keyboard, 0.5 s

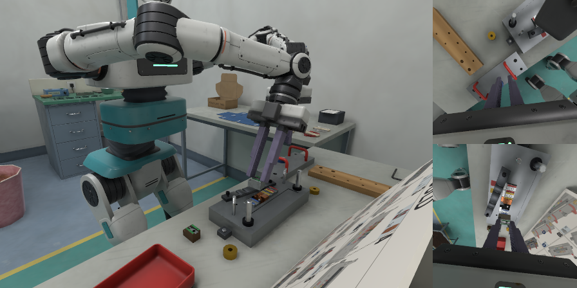R 98 234 477, -31 89 -33, 75 2 -66, 25. L 220 225 709, 1 100 0, -96 0 -27, 18. Base. Camera 344, 0 32 95, 100 -1 0

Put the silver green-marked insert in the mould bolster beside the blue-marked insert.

R> d4 f25 w9 k1 e4 x25
